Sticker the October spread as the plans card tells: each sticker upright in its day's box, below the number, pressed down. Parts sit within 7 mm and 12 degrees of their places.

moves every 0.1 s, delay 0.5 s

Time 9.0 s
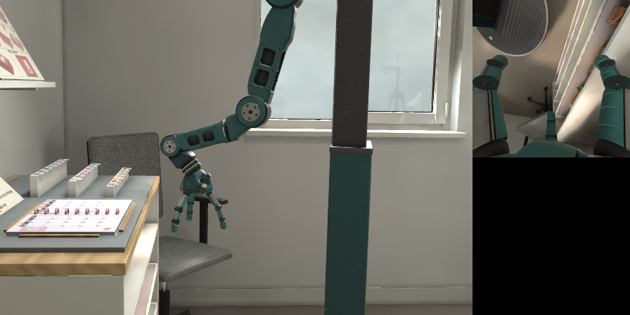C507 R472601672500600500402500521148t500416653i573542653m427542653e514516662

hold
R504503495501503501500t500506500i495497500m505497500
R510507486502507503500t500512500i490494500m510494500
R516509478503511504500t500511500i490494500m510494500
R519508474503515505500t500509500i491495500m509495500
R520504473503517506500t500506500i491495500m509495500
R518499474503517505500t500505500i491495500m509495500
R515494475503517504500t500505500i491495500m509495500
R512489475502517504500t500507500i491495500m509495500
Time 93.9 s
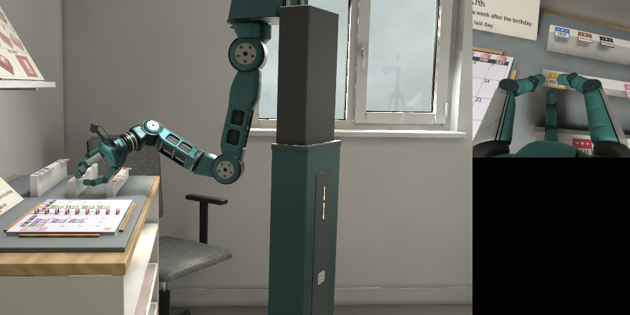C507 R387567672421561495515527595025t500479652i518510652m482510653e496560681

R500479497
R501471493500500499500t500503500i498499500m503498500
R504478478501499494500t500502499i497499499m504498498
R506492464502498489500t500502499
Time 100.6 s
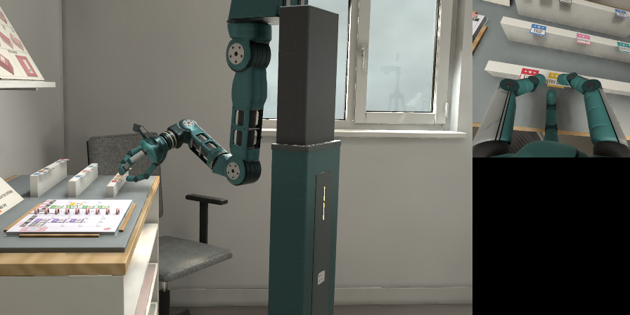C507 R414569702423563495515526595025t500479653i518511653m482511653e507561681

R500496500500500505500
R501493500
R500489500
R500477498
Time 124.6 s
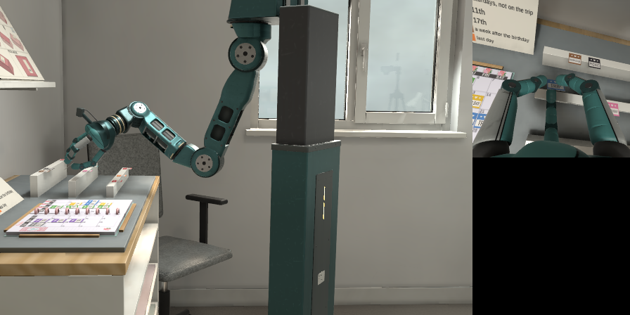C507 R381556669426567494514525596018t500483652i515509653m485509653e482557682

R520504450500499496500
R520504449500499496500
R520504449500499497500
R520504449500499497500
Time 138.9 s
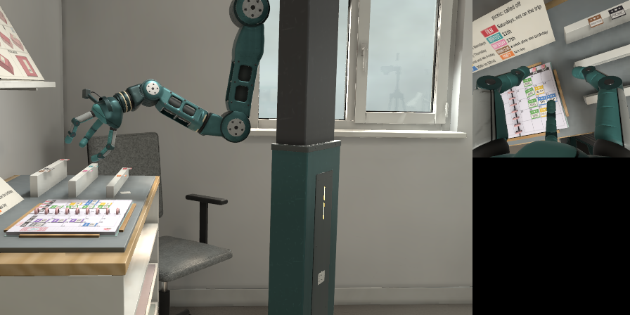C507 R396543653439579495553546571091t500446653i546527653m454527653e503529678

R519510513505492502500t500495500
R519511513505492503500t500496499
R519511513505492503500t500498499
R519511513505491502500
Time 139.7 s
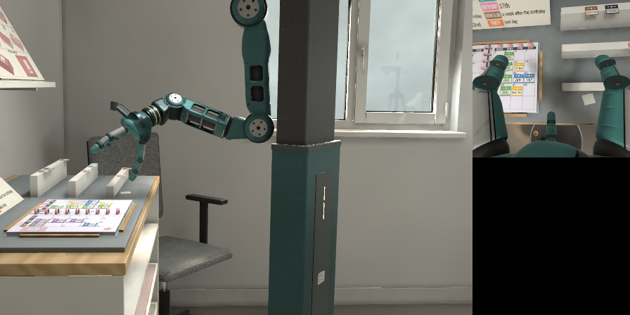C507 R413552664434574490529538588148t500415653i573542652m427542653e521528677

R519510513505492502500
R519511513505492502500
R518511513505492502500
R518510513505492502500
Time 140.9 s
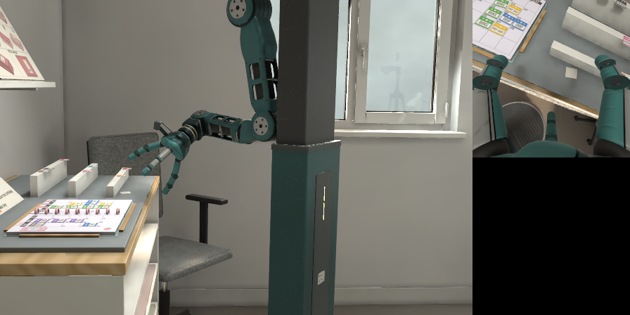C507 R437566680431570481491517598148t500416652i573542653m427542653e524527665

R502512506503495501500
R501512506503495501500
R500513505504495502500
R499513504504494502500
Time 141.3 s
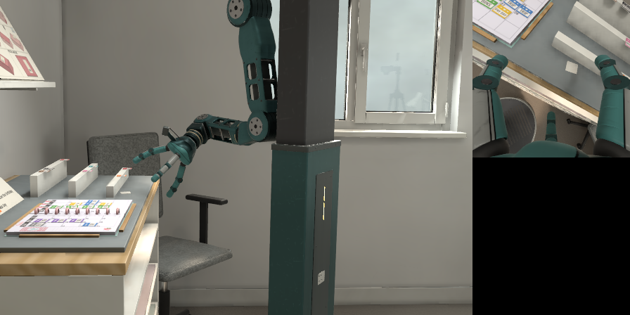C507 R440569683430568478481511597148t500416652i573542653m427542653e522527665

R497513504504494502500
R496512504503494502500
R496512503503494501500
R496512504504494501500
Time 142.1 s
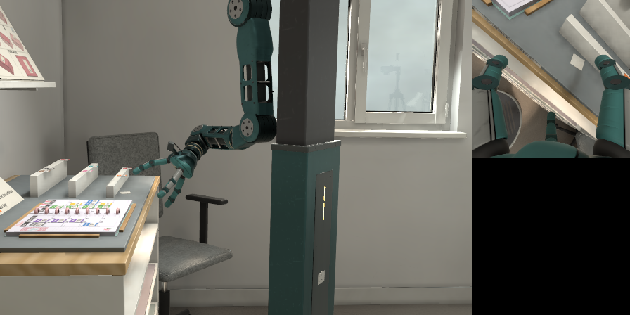C507 R440580687430567473464500593148t500416652i573542653m427542653e516528671

R498503501
hold
hold
hold
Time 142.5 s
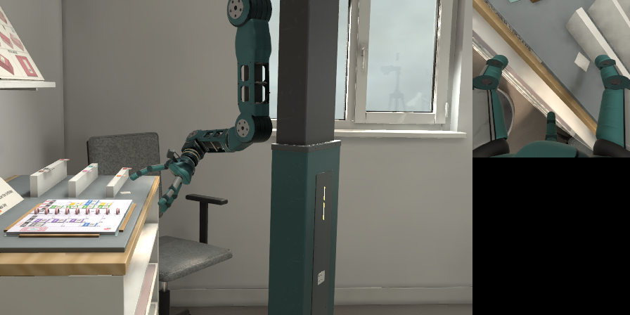C507 R438585688431567471456494590148t500416652i573542653m427542653e513529674

R500505499497500498500
R500510497495500497500
R499511497495499497500
R499509497495499498500
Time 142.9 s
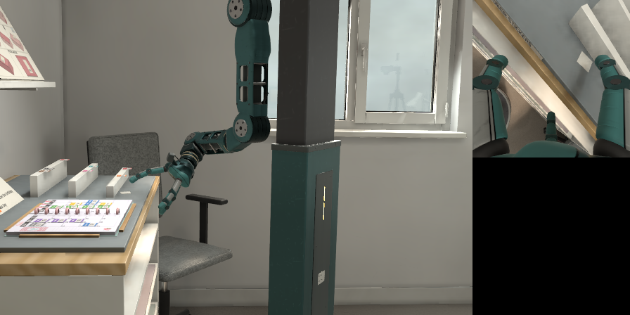C507 R437586689431566471455493589148t500416652i573542653m427542653e513529675

R500505498
R500501499499500499500
hold
R500500500
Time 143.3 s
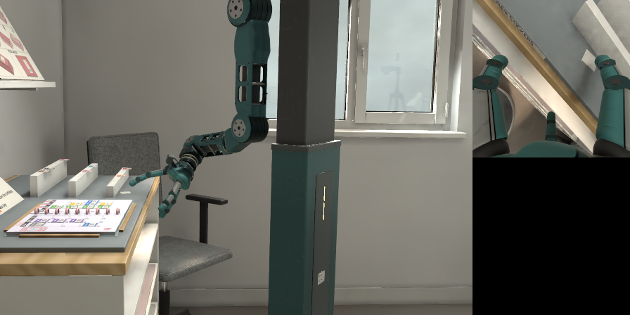C507 R437590688434567467454499589148t500416652i573542653m427542653e510529677

hold
R499503501
R499505500
R499504500
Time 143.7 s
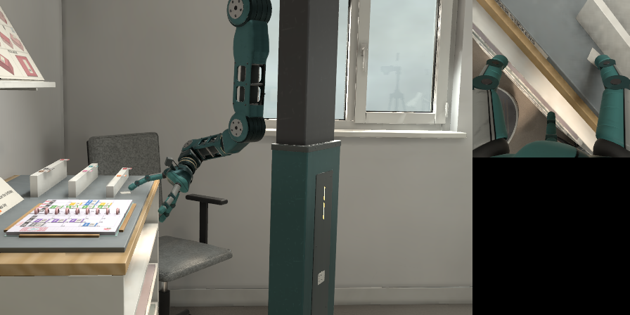C507 R437591687435567464454502589148t500416652i573542653m427542653e509529679

R500503500
R500503500
hold
R500502500
Ri498499501
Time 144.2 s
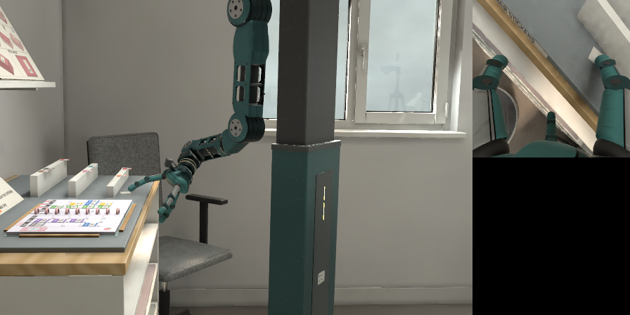C507 R437592687435567464454502589148t500416652i573542653m427542653e509529679

hold
Ri497498501
R500500500
R500499500i496498501
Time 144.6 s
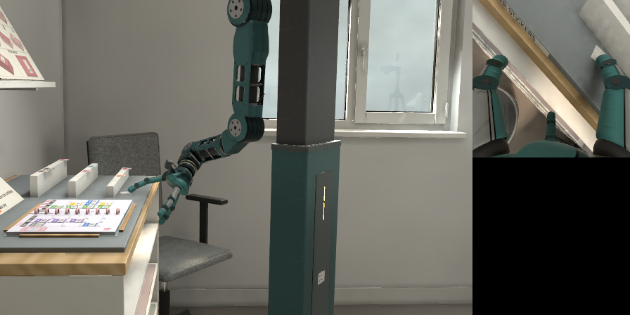C507 R437593687435567464454502589148t500416652i575543652m427542653e509529679

R500497500
R500496500
R501494500i498499501
R501493500
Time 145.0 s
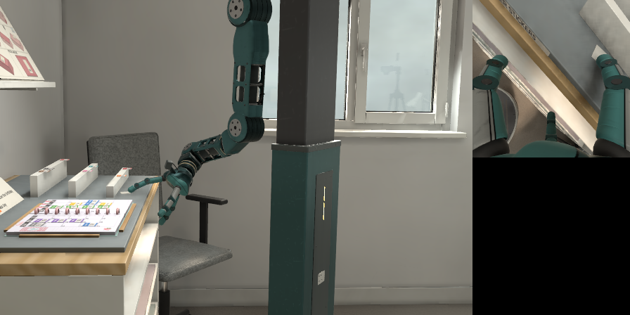C507 R437593687434567464454502589148t500416653i575543652m427542653e509529679

R501493500
R500496500
R500498500i501500500
hold
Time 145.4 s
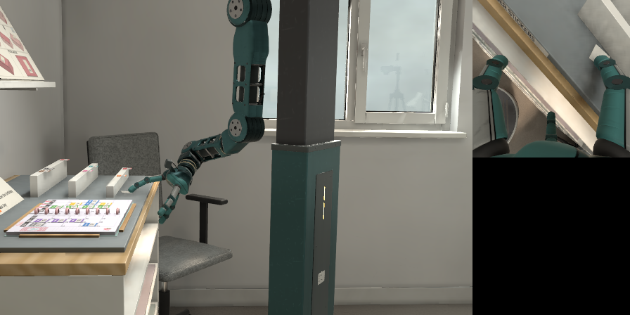C507 R437592687435567464454502589148t500416653i572541653m427542653e509529679

Ri501501500
hold
Ri501501500
hold
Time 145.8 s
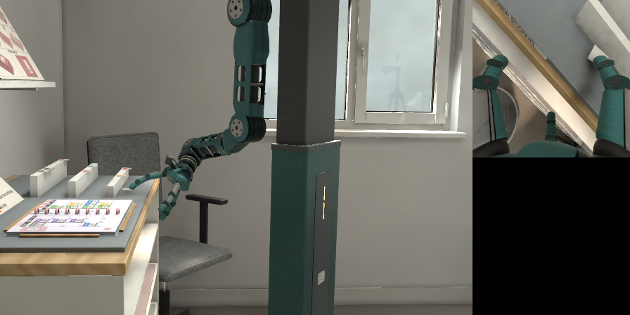C507 R437590687435567464454502589148t500416653i571541653m427542653e510529678

R501496497501501499500
R503489492502502496500
R505483488503503494500
R506479486504504493500
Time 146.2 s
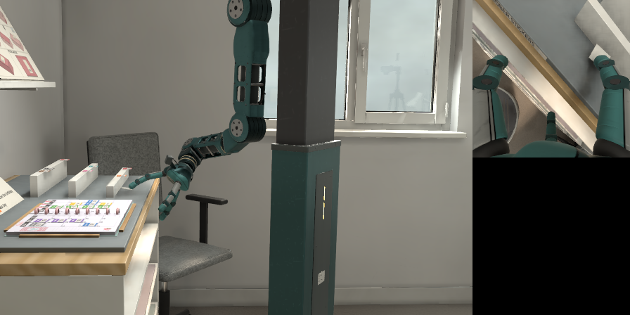C507 R438590687435567464454502589148t500416653i572542653m427542653e510529678

R505477486503504493500i500500499
R503478487503503493500
R501479488503503493500
R499480489502503492500
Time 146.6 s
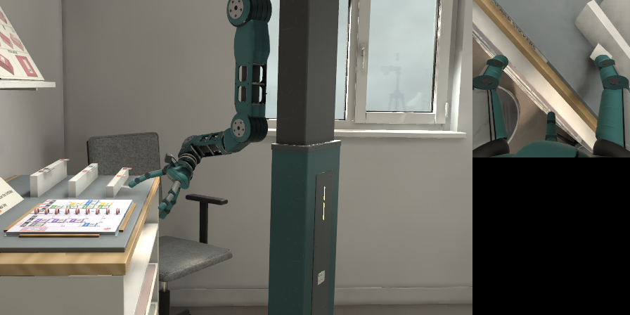C507 R438587685437570467456502590148t500416653i573542653m427542653e514529675

R497482489502503492500
R496484490502503492500
R494486491501503492500
R492487491501503492500
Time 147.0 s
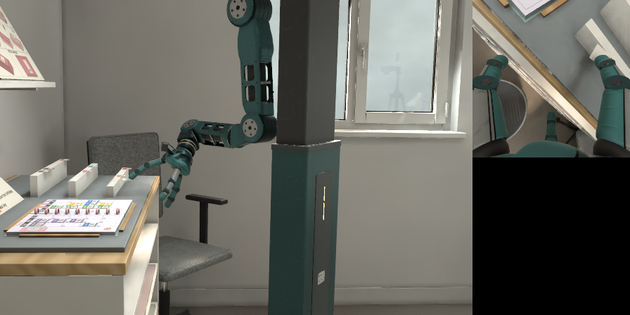C507 R440577679444578474461502592148t500416653i573542652m427542653e520528671

R489489490502503492500
R488491490502503492500
R487492489501503492500i500500501
R486492488501502492500
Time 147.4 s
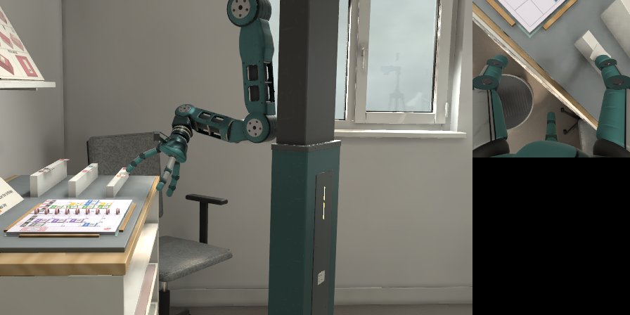C507 R439570675453586480466503594148t500416653i573542652m427542653e518528674

R485493487501502491500t500506500i499499501m505497500
R484494486501503491500t500511500m510494500
R484494485501503492500t500511500m510494500
R484495485501503492500t500509500m509495500
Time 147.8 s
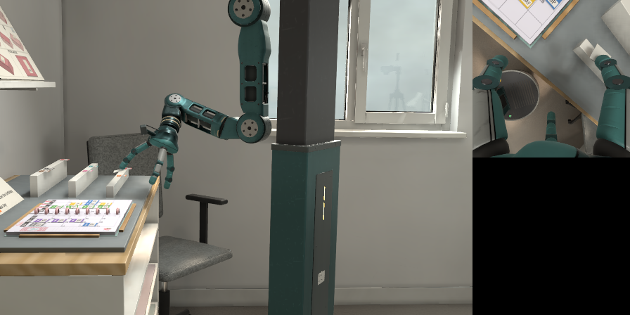C507 R435565671463591484471505595148t500416653i573542652m427542653e511529678

R484495484502502491500t500506500m509495500
R484495484502502491500t500504500m509495500
R484495484502503491500t500504500m509495500
R485495483502503491500t500504500m509495500
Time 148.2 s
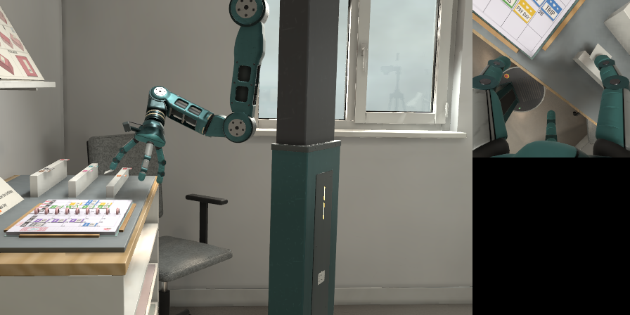C507 R429563665475596487475507597140t500425653i573542653m435538653e500528680

R486495483502502492500t500505500m509495500
R488496485502502492500t500505500m510494500
R489497486502502492500t500505500m510494500
R490497487502503491500t500505500m510494500
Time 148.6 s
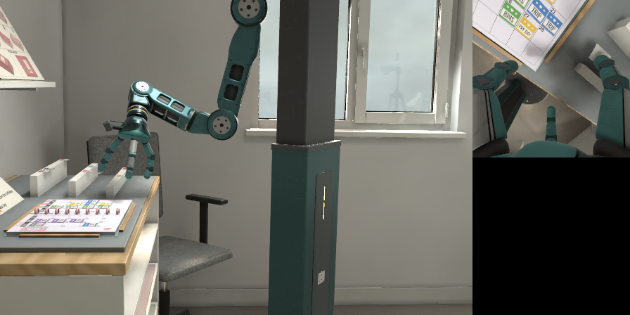C507 R422561658488599490480507598126t500433653i572542653m445531653e486526679

R491497487503503491500t500505500m511494500
R492498489503502492500t500505500m511494500
R493499490503502492500t500505500m511494500
R494499491503502491500t500505500m511493500
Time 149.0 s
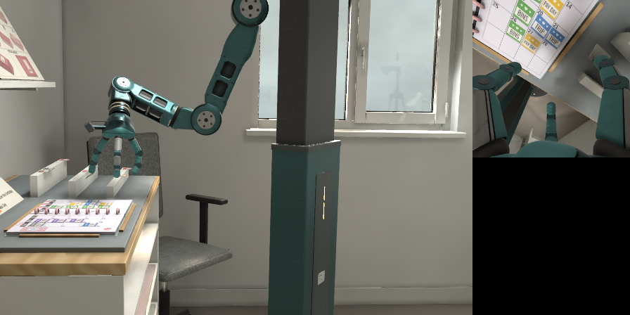C507 R416559651500600494484506599113t500439653i572542653m457525653e475522676

R495500492503502491500t500505500m512493500
R497501495502502492500t500505499m511494499
R499502497502502493500t500507499m506497499
R499501498502501495500t500511500m504498500
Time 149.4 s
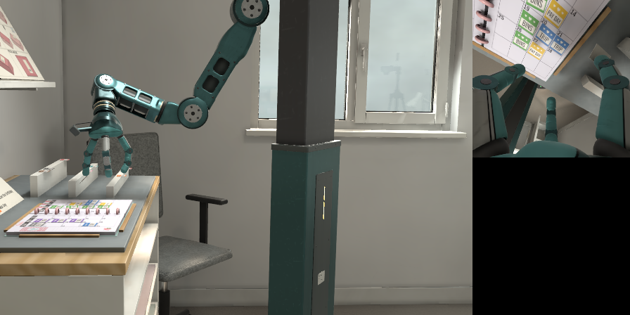C507 R413558646514599498489504599099t500445653i572542653m469518653e466517673

R500501499501501497500t500511500m502499500
R500500499t500511500
R500500500500500500500t500512500
Rt500512500
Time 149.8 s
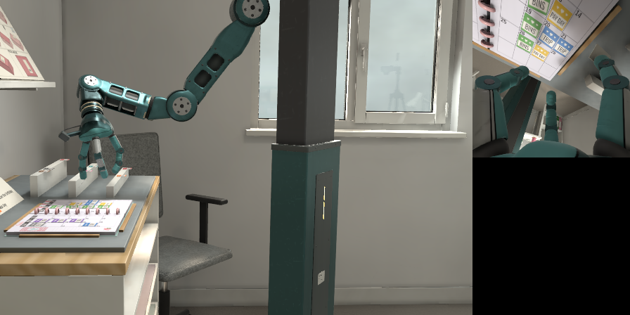C507 R412558644527596501492501600085t500452652i572542653m483510653e459512671

Rt500512500
Rt500509500m501499500
Rt500498500i497498501m504498499
hold
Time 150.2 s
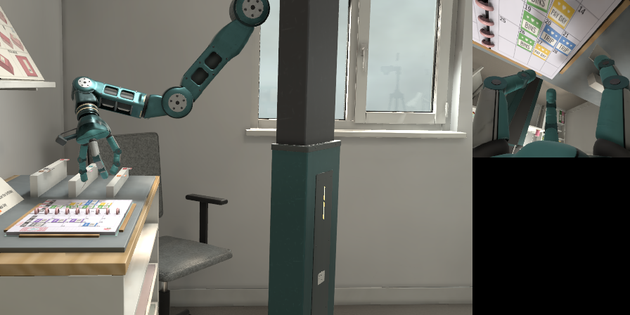C507 R412559643531595502493500600074t500465652i572542653m485509653e457511670

Rt500499499i494497500m506497498
Rm504498499
hold
Rt500501500
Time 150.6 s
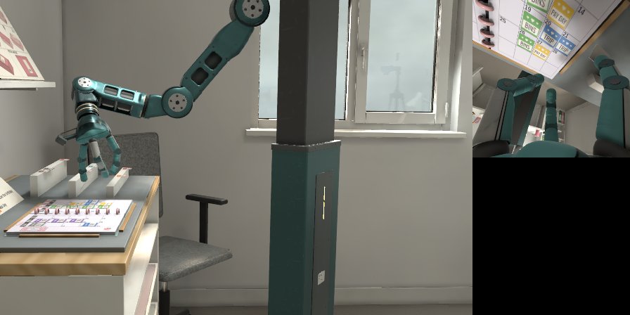C507 R412559643531595502493500600064t500479652i572542653m485508653e457511670

hold
hold
Rt500501500m501500500
hold
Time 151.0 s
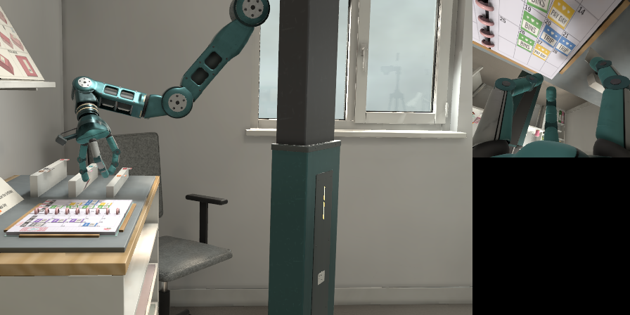C507 R412559643531595502493500600057t500477652i566538653m491505651e457511670

Ri499500500
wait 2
Rm501500500
hold
Rt500501500
hold
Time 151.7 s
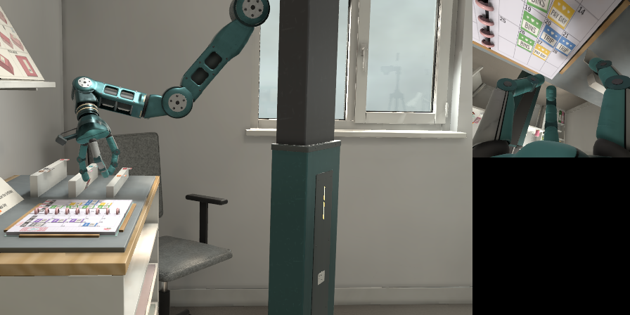C507 R412559643531595502493500600055t500478652i565538653m492505651e457511670

hold
Ri499500500
Rm501500500
hold
Rt500502499i497498501m503498499
Rt500503499i496498501
Rm503498499
Rm502499499
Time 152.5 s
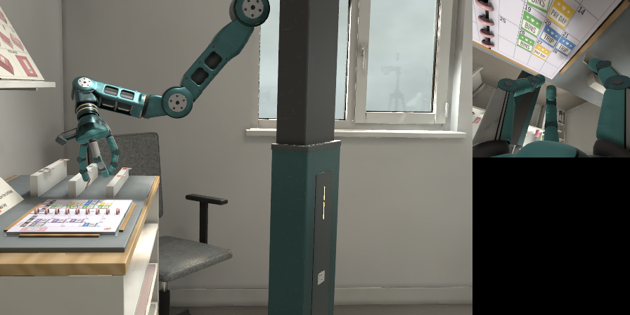C507 R412559643531595502493500600053t500479652i565537653m493504651e457511670

Rt500501500i498499500
Rt500501500
hold
Rt500501500m501499500
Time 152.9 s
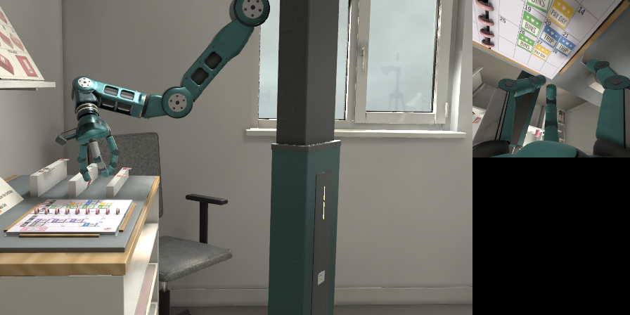C507 R412559643531595502493500600047t500481651i562536654m495503650e457511670

Rt500501500
Ri499500500
Rt500501500m501499500
Ri499499500
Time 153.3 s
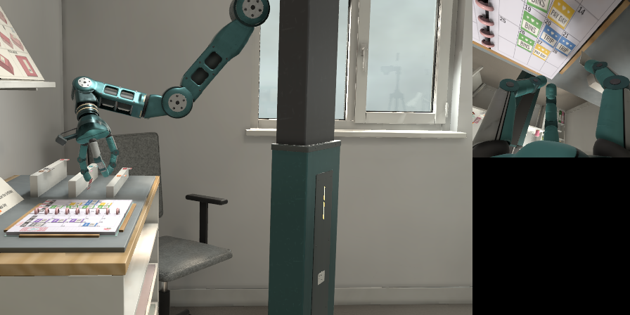C507 R412559643531595502493500600044t500483651i560534654m496502650e457511670

Rt500501500
Rt500501500i499499500m501499500
hold
Rt500501500i499499500
Rt500501500m501499500
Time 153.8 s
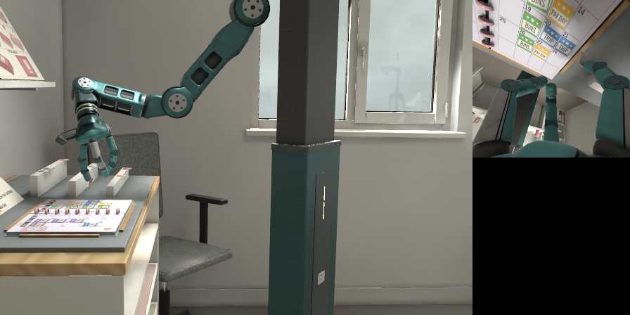C507 R412559643531595502493500600041t500484651i559534654m498501650e457511670

Ri499499500
Rt500489501i472484499m481511503
Ri460477496
Rt500489502i464479496
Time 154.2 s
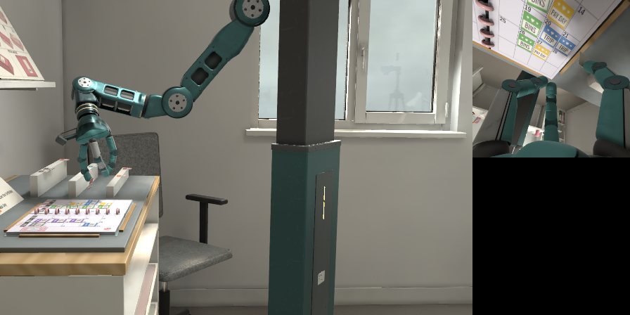C507 R412559643531595502493500600039t500485651i558534654m499501650e457511670

Rt500495501i475485492m490506500
Ri486492494m493504500
Ri493496496
hold
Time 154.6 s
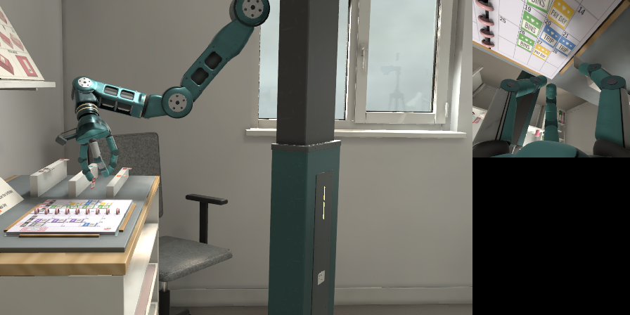C507 R412559643531595502493500600036t500477652i535520654m487508652e457511670

Ri502501501
Ri505503502
Rt500506500i507504505m505497500
Rt500512500i508504505m510494500
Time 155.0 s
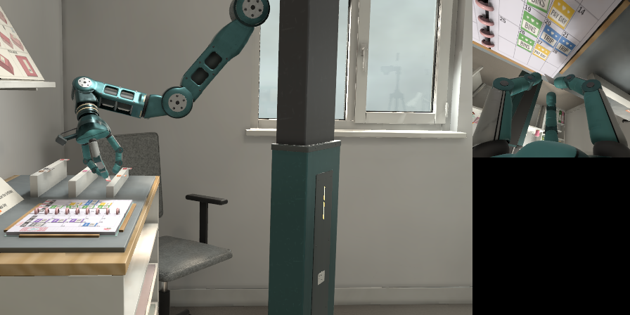C507 R412559643531595502493500600029t500472653i511506647m476514652e457511670

Rt500501499i504502503m502499499
Rt500499498i498499499m502499497
Rm500500498
Rt500505499i494496499m505497499
